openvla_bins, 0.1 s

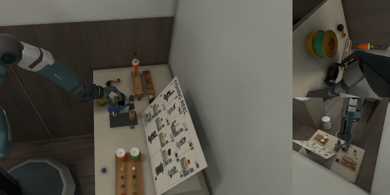R -139 26 1189, 59 67 45, 34 -72 61, 60, tips 15 -5 124, 15 98 126, 7 43 75. Base. Camera 973, 4 -63 -77

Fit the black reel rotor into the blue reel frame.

128 128 128 128 128 128 140 128 129 128 128 128 128 128 128 128 128 128 128
